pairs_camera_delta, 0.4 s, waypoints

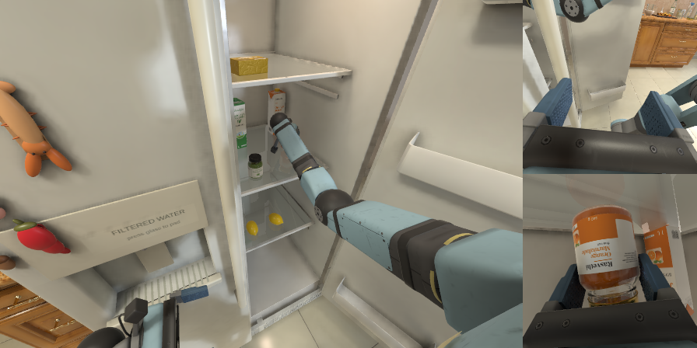R 129 -187 940, 34 7 94, -90 -26 35, 71. L -110 285 390, 95 -13 29, 30 65 -70, 94. Camera 503, 0 -80 -60

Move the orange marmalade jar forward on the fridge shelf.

R: position x=-3 y=+48 z=-67 rotation rx=+0.6 ry=-15.5 rz=-11.6 grip=-10 | L: position x=+0 y=+0 z=-1 rotation rx=+0.1 ry=+0.0 rz=+0.0
